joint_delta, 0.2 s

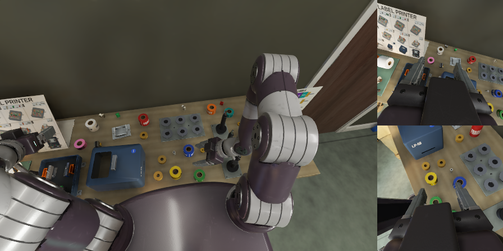R joints 16 31 43 122 -70 -47 -25, 307 -101 175, 23 65 -73, 95 -31 3, 72. L joints 57 13 10 134 -71 -41 28, 385 432 377, 79 8 -61, 9 -100 0, 72. Torso joints 888. Base. Camera 10 -11 900, 53 -9 -85, -16 -99 0

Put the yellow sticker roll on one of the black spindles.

R411555501445501512506500 L500501500500499499501500 B500500500
